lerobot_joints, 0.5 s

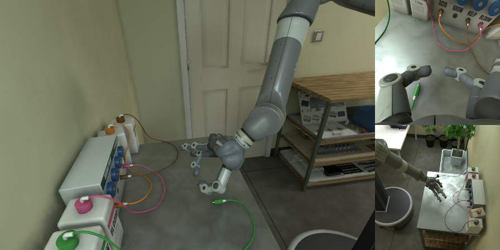R joints 56 62 36 117 7 -37 45, 672 -179 75, 75 -3 -66, 9 -98 15, 25, tips 0 -25 158, 30 125 157, 0 23 160, -30 125 157. Torso joints 913. Camera 769 263 509, -15 -87 -47, -98 21 -6
{"j1.pos": 55.8, "j2.pos": 62.4, "j3.pos": 35.8, "j4.pos": 117.0, "j5.pos": 7.1, "j6.pos": -37.1, "j7.pos": 44.7, "grip.pos": 16, "thumb_x.pos": 0.0, "thumb_y.pos": -25.1, "thumb_z.pos": 157.5, "index_x.pos": 30.3, "index_y.pos": 124.8, "index_z.pos": 156.8, "middle_x.pos": 0.0, "middle_y.pos": 23.1, "middle_z.pos": 159.9, "ring_x.pos": -30.3, "ring_y.pos": 124.7, "ring_z.pos": 156.8, "t1.pos": 913.0}

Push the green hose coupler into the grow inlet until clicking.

{"j1.pos": 56.9, "j2.pos": 62.8, "j3.pos": 34.3, "j4.pos": 129.0, "j5.pos": 9.7, "j6.pos": -48.5, "j7.pos": 45.1, "grip.pos": 16, "thumb_x.pos": 0.0, "thumb_y.pos": -25.3, "thumb_z.pos": 157.7, "index_x.pos": 30.3, "index_y.pos": 125.3, "index_z.pos": 156.3, "middle_x.pos": 0.0, "middle_y.pos": 23.5, "middle_z.pos": 160.0, "ring_x.pos": -30.3, "ring_y.pos": 124.3, "ring_z.pos": 157.1, "t1.pos": 913.5}
